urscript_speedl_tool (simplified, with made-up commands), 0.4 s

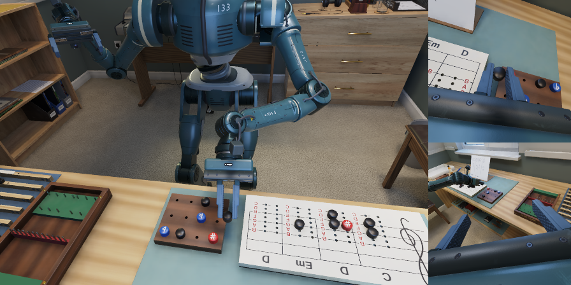R -425 250 784, 47 31 -83, -85 -10 -52, 110. L 0 491 350, -8 58 -81, -99 0 10, 21. Base. Camera 1349, -4 63 78, 100 6 0

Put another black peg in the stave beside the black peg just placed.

right: speedl(in_tool([0.000, 0.000, 0.000, 0.00, 0.00, 0.00]), a=5)
right: rq_move(0)
left: speedl(in_tool([-0.040, -0.230, -0.053, 0.00, 0.00, 0.00]), a=5)
left: rq_move(255)
set_base([0.000, 0.000, 0.000])
